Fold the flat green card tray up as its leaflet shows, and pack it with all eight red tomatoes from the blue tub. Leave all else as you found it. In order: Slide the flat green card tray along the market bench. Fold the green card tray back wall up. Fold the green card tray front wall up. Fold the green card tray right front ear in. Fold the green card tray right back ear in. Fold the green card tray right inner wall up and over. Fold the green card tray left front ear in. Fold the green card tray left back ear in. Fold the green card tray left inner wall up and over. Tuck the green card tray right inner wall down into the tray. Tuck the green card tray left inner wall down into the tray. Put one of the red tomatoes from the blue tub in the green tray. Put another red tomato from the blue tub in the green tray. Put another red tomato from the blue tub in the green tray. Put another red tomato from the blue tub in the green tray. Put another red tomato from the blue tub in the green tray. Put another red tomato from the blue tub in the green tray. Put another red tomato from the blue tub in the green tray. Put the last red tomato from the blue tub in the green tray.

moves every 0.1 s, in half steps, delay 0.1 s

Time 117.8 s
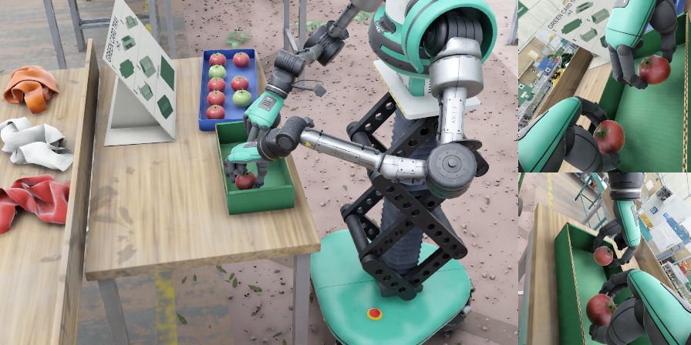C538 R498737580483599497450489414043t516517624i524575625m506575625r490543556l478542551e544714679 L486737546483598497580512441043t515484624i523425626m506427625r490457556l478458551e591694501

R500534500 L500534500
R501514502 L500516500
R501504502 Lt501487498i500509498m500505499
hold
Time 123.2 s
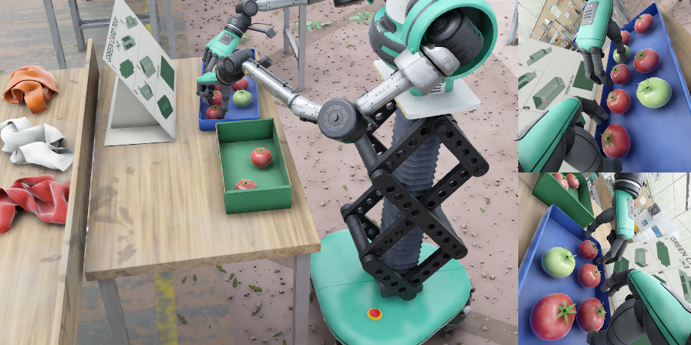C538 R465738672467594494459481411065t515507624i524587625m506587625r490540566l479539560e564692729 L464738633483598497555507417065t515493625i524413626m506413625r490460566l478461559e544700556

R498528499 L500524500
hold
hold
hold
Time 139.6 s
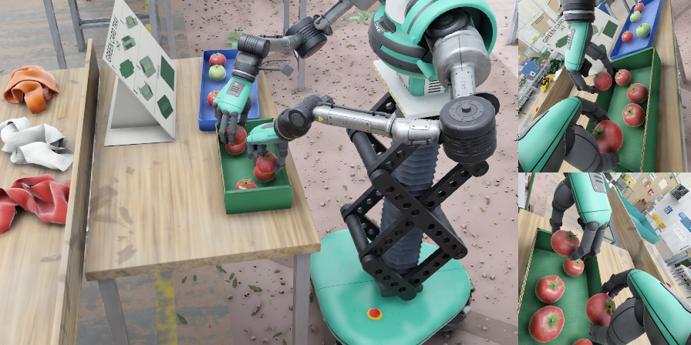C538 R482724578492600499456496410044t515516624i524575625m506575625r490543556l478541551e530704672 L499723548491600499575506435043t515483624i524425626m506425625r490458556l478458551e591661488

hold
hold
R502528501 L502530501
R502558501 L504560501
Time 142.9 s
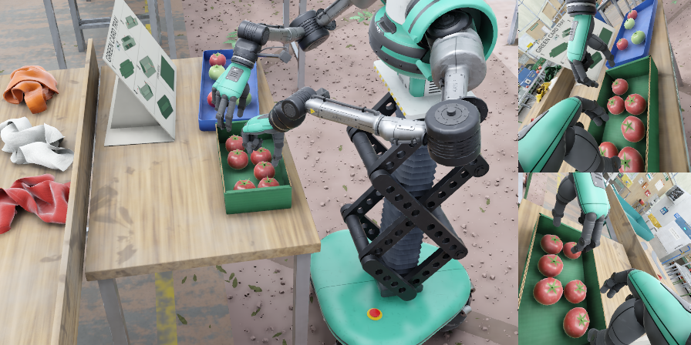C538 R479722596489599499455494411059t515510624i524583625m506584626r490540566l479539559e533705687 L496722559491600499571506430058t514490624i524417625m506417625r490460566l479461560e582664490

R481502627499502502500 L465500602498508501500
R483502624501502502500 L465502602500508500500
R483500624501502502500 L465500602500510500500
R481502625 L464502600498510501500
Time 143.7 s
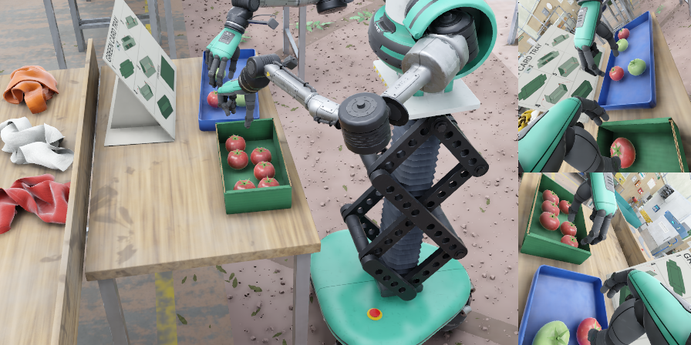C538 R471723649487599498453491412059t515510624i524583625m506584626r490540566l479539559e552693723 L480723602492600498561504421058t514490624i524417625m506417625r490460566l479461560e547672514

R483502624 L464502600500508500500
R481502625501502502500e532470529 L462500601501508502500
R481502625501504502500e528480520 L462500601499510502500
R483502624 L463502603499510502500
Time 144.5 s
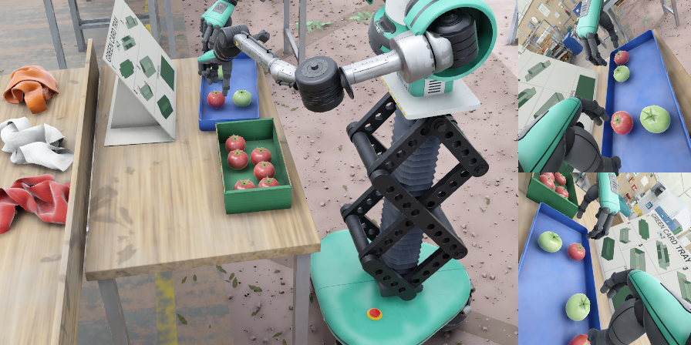C538 R463725701483599497450489414059t515510624i524583625m506583626r490540566l479539559e563683734 L465724644492600498550502414058t514490624i524417625m506417625r490460566l479461560e529673555

R495512545 L484508533502502501500e499492544
R500506515 Le500500515
hold
hold
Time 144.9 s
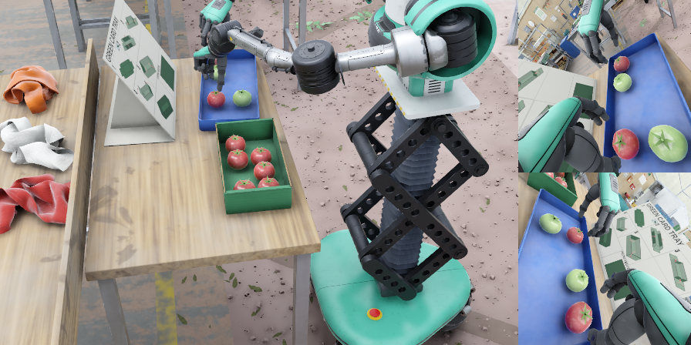C538 R461728712483599497449489415059t515510624i524583625m506583626r490540566l479539559e562683733 L462727653492600498548503412058t514490624i524417625m506417625r490460566l479461560e529670566

hold
hold
R501524498t500497500i500504500m500504500 L501524502498500509500t501504500i500496500m500496500
R505546495501500502500 L502548501498500515500
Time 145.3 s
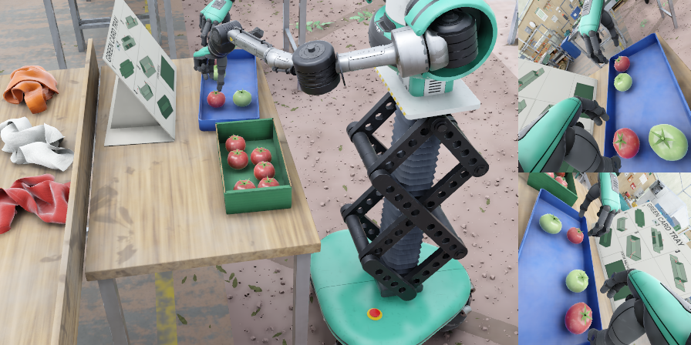C538 R461727712483599497449489415059t515510624i524583625m506584626r490540566l479539559e562683733 L462726652491600499548503412058t514490624i524417625m506417625r490460566l479461560e529670566

R505558495 L505558503497500513500
R504554499 L502554501500500508500t500501500
R502548499 L502548501
R500540500 L500538500
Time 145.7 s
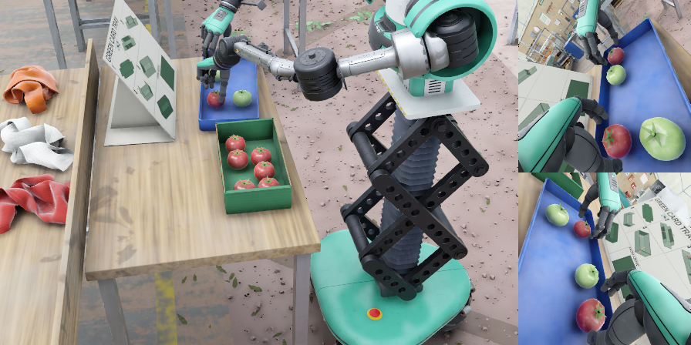C538 R462738711483598497449489414065t515507624i524587625m506587626r490540566l479539559e563687731 L462737653483599497548506412066t515494624i524413625m506413625r490460566l479461560e530675566

R500522500 L500522500
hold
hold
R500498500
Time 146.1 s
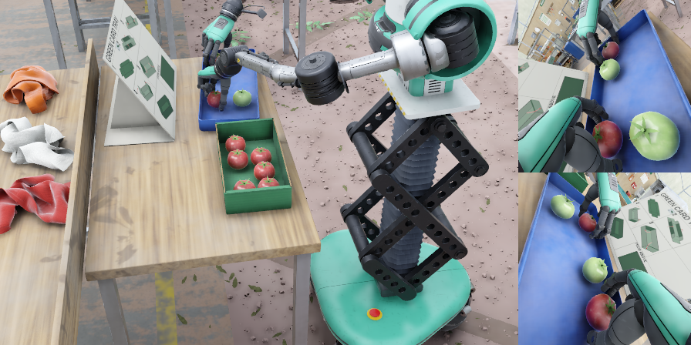C538 R462743711483598497449489414065t515507624i524587625m506587625r490540566l479539559e562690730 L462742653483598497548506412066t515494624i524413625m506413625r490460566l479461560e531678567

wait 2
Rt500506500i500493500m500494500 Lt500494500i500505500m500506500
Rt500512500i500488500m500489500 Lt500489500i500511500m500511500
Rt500512500i500487500m500488500 Lt500488500i500512500m500512500
Rt500511500i500489500m500488500 Lt500489500i500512500m500512500
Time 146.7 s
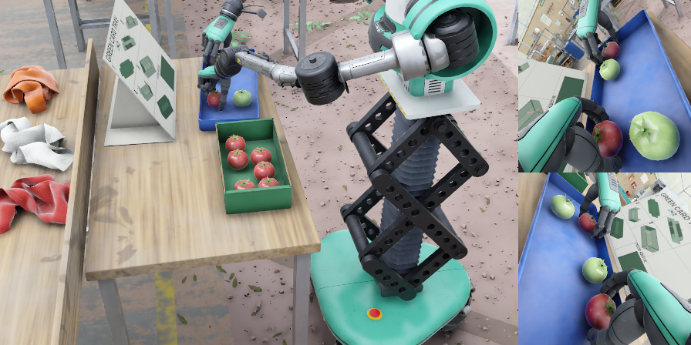C538 R462743711483598497449489414054t515512624i524581625m506582626r490540566l479539559e562690730 L462742653483598497548506412055t515488625i524418626m506419625r490460566l479461560e531678567

Rt500501500i499500500m500500499 Lt500502500i500502500m500501500
Rt501506499i499500500m500500499r500500498l500500499 Lt500497499m500501499l500500499
Rt501512498i499498499m500499498r500500497l500500497 Lt500491498i499501499m500502498r500500498l500500498
Rt501510498i499496499m500497499l501500497 Lt501488498i499504499m500504498r500500497l501500497
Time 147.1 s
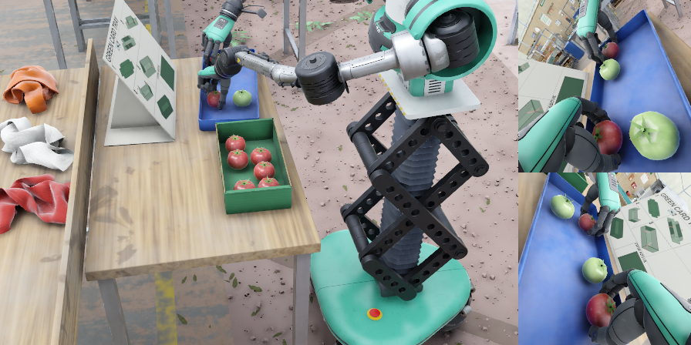C538 R462743711483598497449489414047t515515625i524578626m506577625r490540566l479539559e562690730 L462742653483598497548506412046t515486625i524424626m506424626r490460566l478461560e531678567

R500488500t500511499i499492499m500493499r500500497 L502490499i499505499r500500497
R500464500t500509499r500500497l501501498 L502474499t501490499i499507499m500507499r500500497l501499497
R502438499t500510499i500492499l500500498 L499454498t500490499r500500497
R501418498r500500497l500500498 L500438500500498500500i500507499r500500497l500500498e488466487
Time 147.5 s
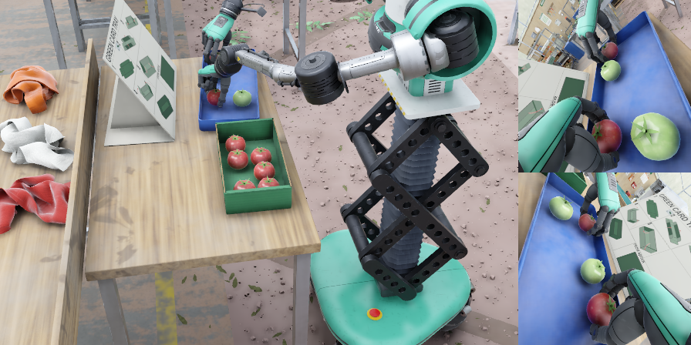C538 R462740711483598497449489415045t515517624i523577625m506576625r490540562l479540556e562689730 L462740653483598497548506412042t516482624i523425625m506425625r490460563l479460556e531677567

R507418478501502498500l500500498 L502428493500496500500r500500497l500500498
R516430442r500500497l500501498e511464520 L506422482500492500500
R526456409499502496500 L509436456500490500500t500489499r500499497l500499498
R532478391 L516460426502490499500
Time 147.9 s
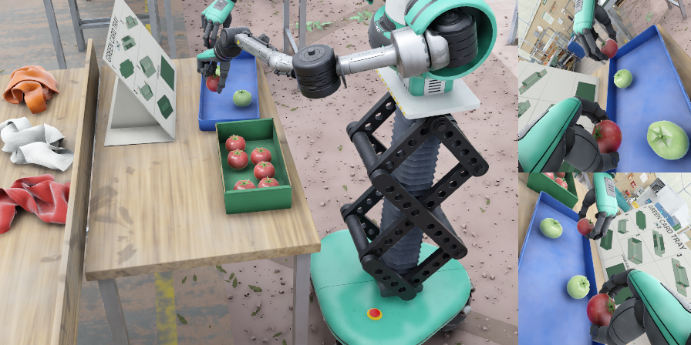C538 R464725706484599498448490415044t515517624i524576625m506576625r491540559l479540553e564682734 L463726651483598497550506414041t515483624i524426625m507426625r490460559l479460553e528670561

R533496382499502498500r499501499l500501499 L521488406502490499500
R533502380499502498500 L519496400502490499500t501489498i499505499r500499499l500499499
R531502382499502498500 L520502402502490499500e525498405
R532502384497504497500r500501499l500501499 L522502401502490499500e530496408
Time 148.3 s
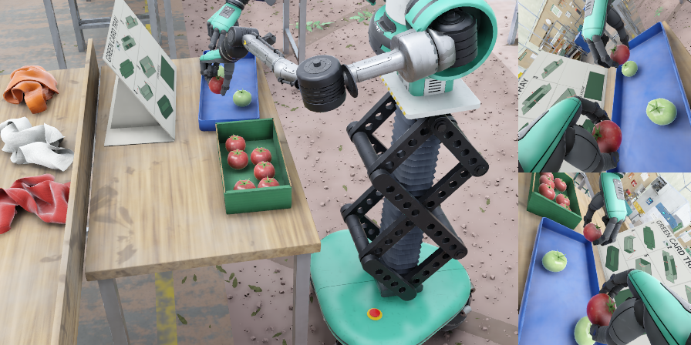C538 R470723683485599499447491416044t515517624i524576625m506576625r490541557l478541552e566681735 L466721634482598497556508418041t515482624i524426625m507426625r490459557l478459552e530669543

R531502382 L522502401501490498500r499498499e537496412
R531500382499502498500 L522502401499492498500e542498417
R531500382499502498500r500502499 L522502401500492500500e546494422
R533502382 L522504401502490499500
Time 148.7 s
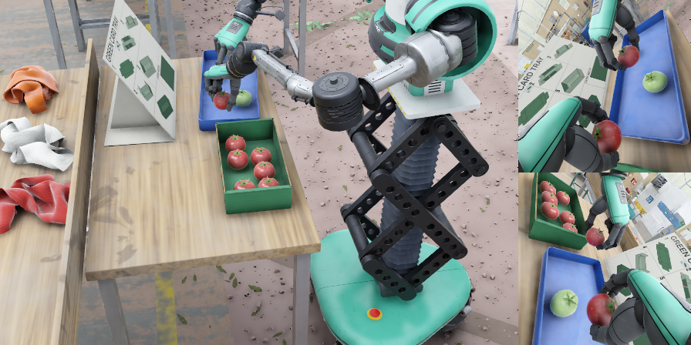C538 R477723658487599499445492417044t515517624i524576625m506576625r490542556l478542551e560686731 L471721614482598497562509422041t515482624i524426625m507426625r490457556l478458551e538668524

R533502382499502498500 L520502402502490499500
R534502384499504498500 L522502401501490498500
R532500384 L522500401501492498500
R532500384499502496500 L520500404502492499500
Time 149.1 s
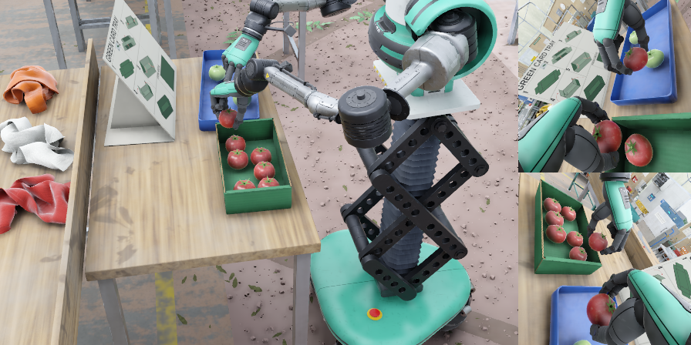C538 R484724634489599499444493418044t515517624i524576625m506576625r490543556l478542551e552697719 L475722593483598497567510427041t515482624i524426625m507426625r490457556l478458551e550667509

R532502384499502496500 L520502404500490500500
R532502384 L520502408500490500500e565482454
R528502394499502498500 L518500417502492499500e558480462
R524500411 L515500430502494499500
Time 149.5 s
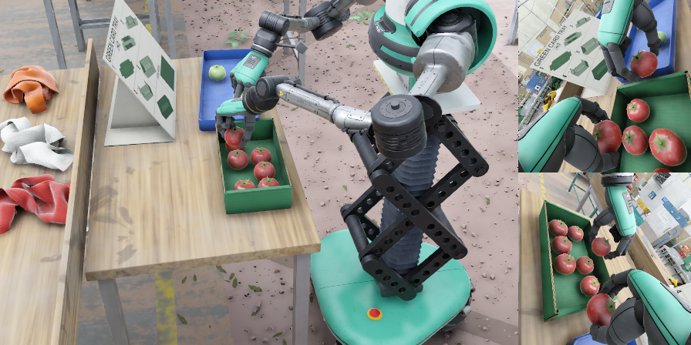C538 R491724610491600499442494419044t515517624i524576625m506576625r490543556l478542551e544707701 L480723573482598497572511432041t515482624i524426625m507426625r490457556l478458551e564665498

R518500442 L511502454499496498500
R508500473t502511498 L505500480
R501500496
hold
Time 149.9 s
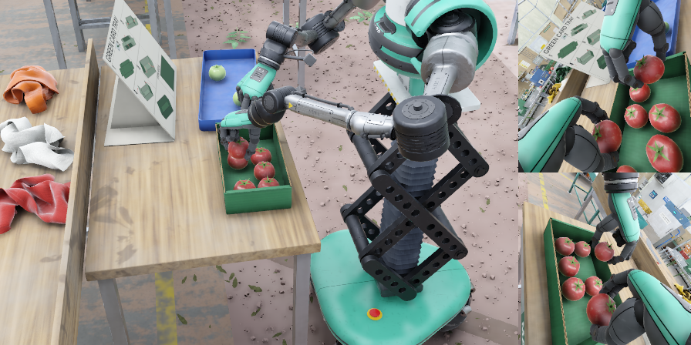C538 R495724596491600500442495419044t515517624i524576625m506576625r490543556l478542551e540710690 L482723562483598497574511434041t515482624i524426625m507426625r490457556l478458551e571663494

hold
hold
L499498498
L501498498
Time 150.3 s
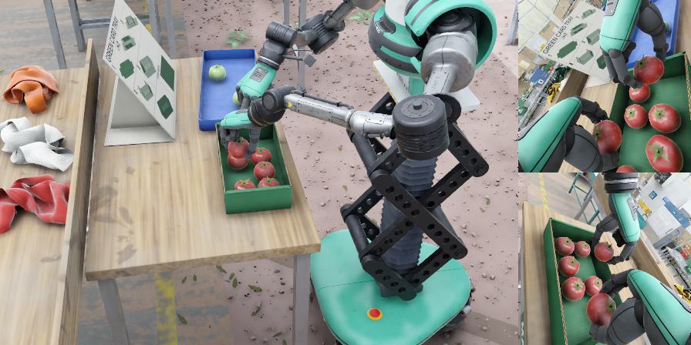C538 R495724596491600499442494419043t516517624i524576625m506576625r490543556l478542551e540710690 L482723562483599497574511434041t515482624i524426625m507426625r490457556l478458551e571663494

hold
hold
hold
R502528501 L501530502
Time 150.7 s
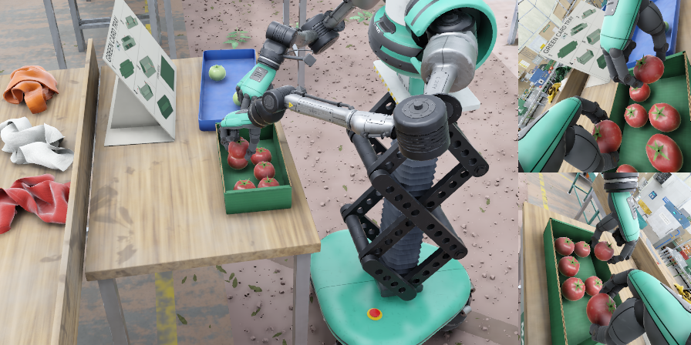C538 R495724596491600499442494419043t516517624i524576625m506576625r490543556l478542551e540710690 L482723562483598497574511434041t515482624i524426625m507426625r490457556l478458551e571663494

R503558503498502501500 L501560504502500501500
R503574503t500511499m500496499 L501576504
R501570502 L501570502
R500558500 L501558502
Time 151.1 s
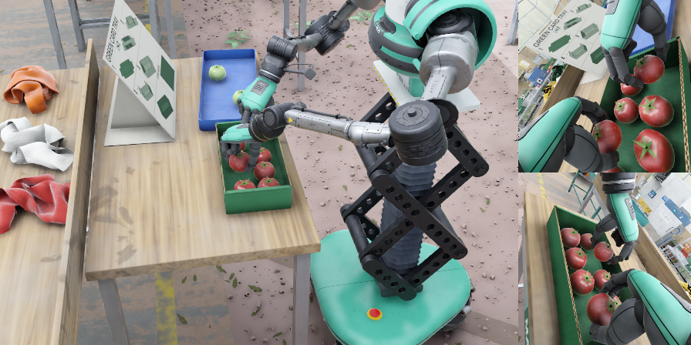C538 R495736597491600499441494420044t516517624i524576625m507576625r490543556l478542551e545712692 L482735562483598498574511434041t515482624i524426625m507426625r490457556l478458551e570667495

R500544500 L500544500
R500524500500500500500 L500524500
R502508501
hold
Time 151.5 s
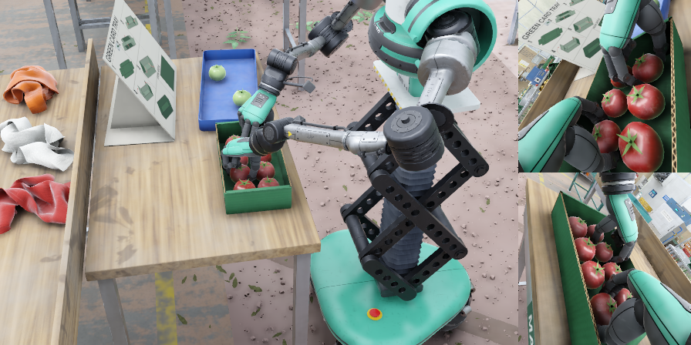C538 R495744597491600498441494419042t515518624i524575625m507576625r490543556l478542551e548713693 L482743563483598498574512434041t515482624i524426625m507426625r490457556l478458551e569671496

Rt500511498i499494499m499494499
R500500500t500508499i499495500m500495500 Lt500492499i500504500m499504499
Rt500503500i500498500m500498500 Lt500497500i500501500m500501500
Rt500499500i500501500m500501500 Lt500501500i500499500m500499500
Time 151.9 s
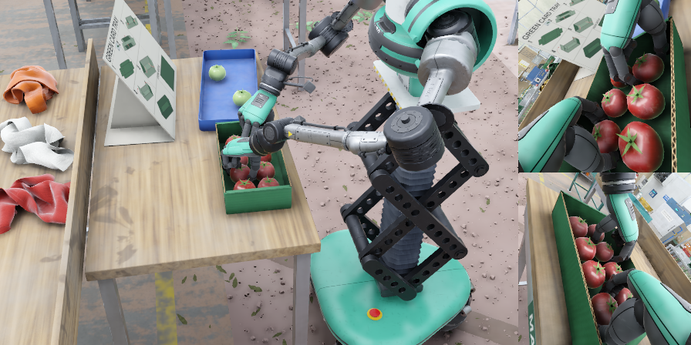C538 R495744597491600498441494419042t515518624i524575625m506575626r490543556l478542551e548713693 L482743562482598498574512434041t515482624i524426625m506426625r490457556l478458551e569671496

Rt500499500m500502500 Lt500501500i500499500
Rt500498500i500502500m500502500 Lt500502500i500498500m500498500
Rt500498500i500503500m500503500 Lt500502500i500498500m500498500
Rt500494500i500506500m500506500r500499501l500499501 Lt500505500i500494500m500493500r500501501l500501501
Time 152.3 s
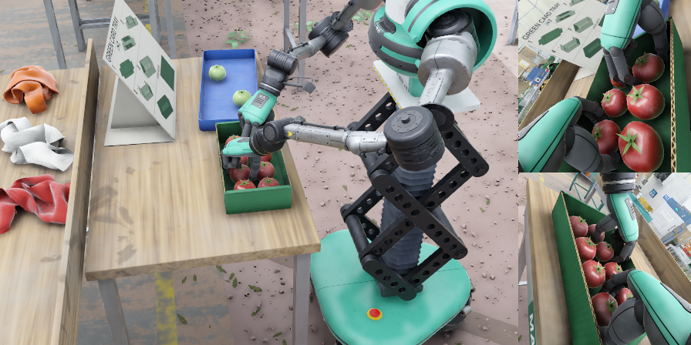C538 R495744597491600499441494419047t515516624i524577625m506578626r490543556l478542551e548713693 L482743562482598498574512434046t515485624i524424625m506424625r490457556l478458551e569671496

Rr500499502l500500503 Lt500505500i500494500m500491500r500501502l500500503
Rr500498506l500499504 Lm500492500r500502506l500501504
Rr500499504l501498506 Lm500494500r500501504
R500496500r500499506 L500496500i500499500l501502504
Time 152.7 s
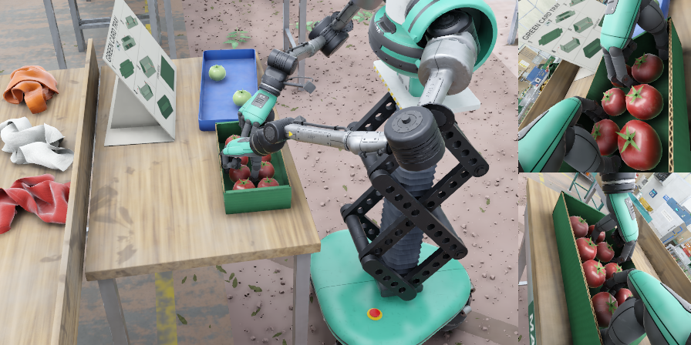C538 R495744597491600499441494419057t515510624i524583625m506583626r490541560l478541554e548713693 L483743562482598498574512434058t515490624i524418625m507416625r490459560l478459555e569671496

R500480500r500499505l500500502 L500480500r500500502
R500460500r500499503l500500502 L498460501l501501503
R500442500r500500502 L498442501r500500502e502472493
R501432502i500501500l501499502 L500432500r500500502
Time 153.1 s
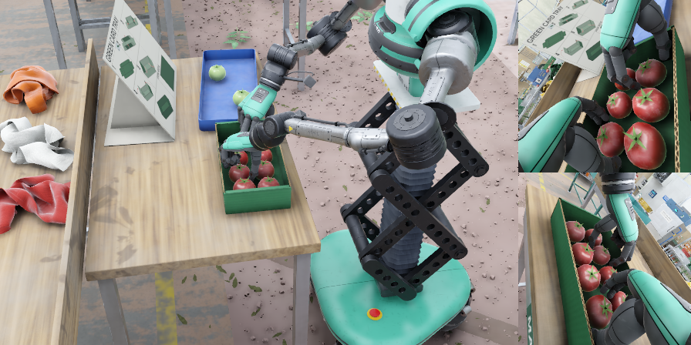C538 R495738597491600498441494419058t515510624i524583625m506583626r490540565l478540558e547713693 L482737563482598498574512434059t515490624i524417625m507414625r490459563l478461558e570669495

R502420508 L502420493m499500500r500500502l500500501
R505412519 L510414483m499502500r500500502
R507412544 L520412460m500503500
R512420563 L531422442
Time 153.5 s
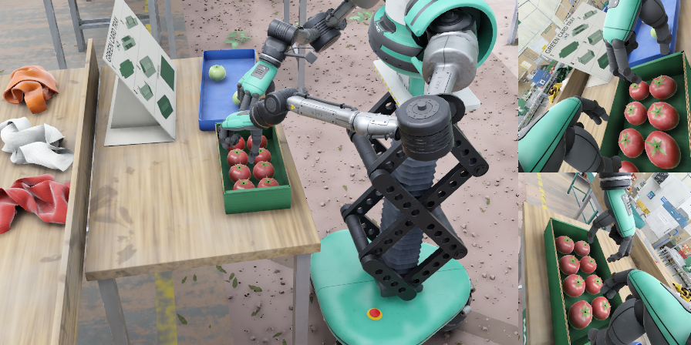C538 R496721599491600498441493419058t515510624i524583625m506583626r490540566l479539560e542710692 L484720560482598498574512434059t515490624i524417625m506415625r490459565l478461560e573663493

R513436567 L531436442
R512452555 L525450452499500498500
R506474531 L513472472
hold
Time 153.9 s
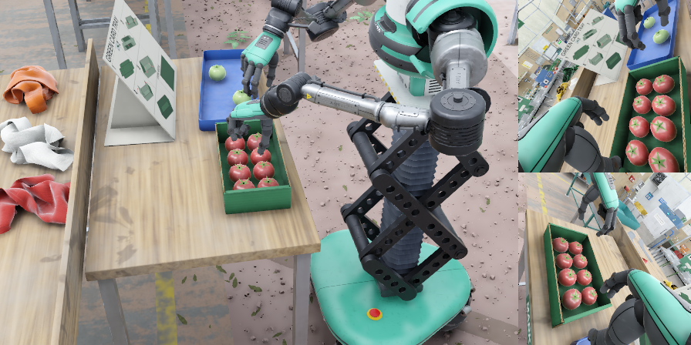C538 R498709612491600498441493420058t515510624i524583625m506583626r490540566l479539560e541705700 L489708549482598497574512434058t515490624i524417625m506416625r490459566l478461560e585657489

L499502498
R498500501
hold
hold
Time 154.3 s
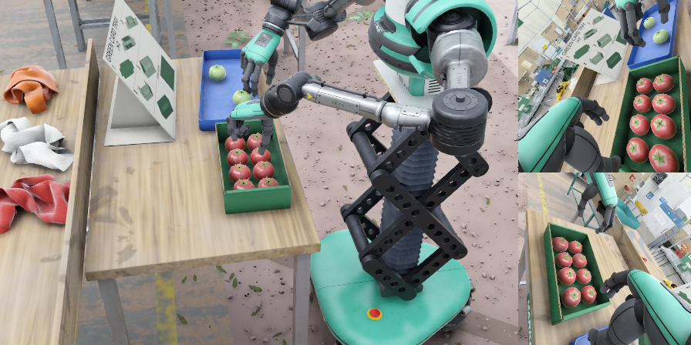C538 R498709612491600498441494420058t515510624i524583625m506583626r490540566l479539560e541705701 L490708549483598497574511434058t515490624i524417625m506416625r490459566l478461560e586656489

hold
L501498502
R500498500
hold
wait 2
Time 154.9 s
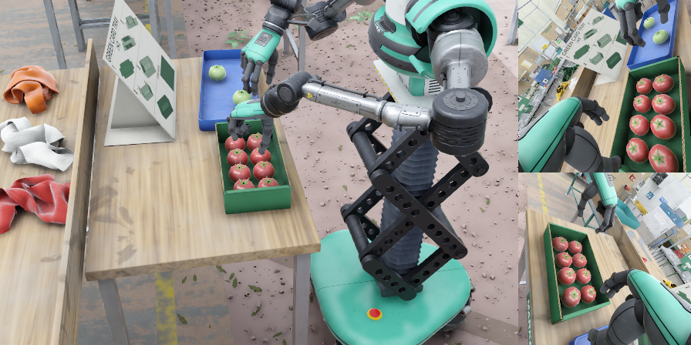C538 R498708612491600499441494420058t515510624i524583625m506583626r490540566l479539560e541704701 L490707549483598497574511434058t515490624i524417625m506416625r490459566l478461560e586656489

hold
R500500500
hold
hold
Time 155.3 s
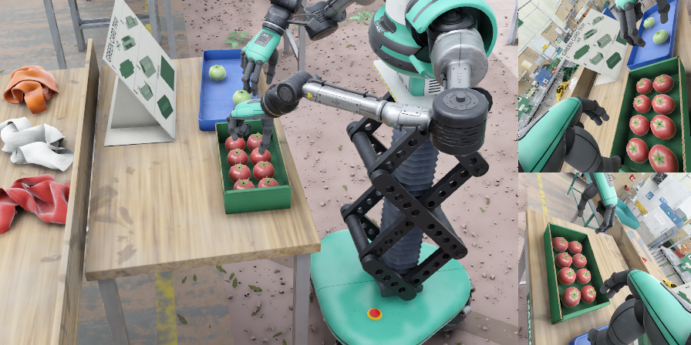C538 R498708612491600498441494420058t515510624i524583625m506583626r490540566l479539560e541704701 L490707549483598497574511434058t515490624i524417625m506416625r490459566l478461560e586656489

hold
hold
hold
hold
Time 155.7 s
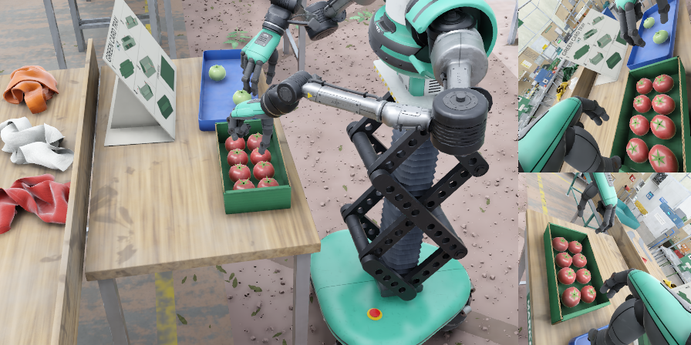C538 R498708612491600498441494420058t515510624i524583625m506583626r490540566l479539560e541705701 L490707549483598497574511434058t515490624i524417625m506416625r490459566l478461560e586656489

done
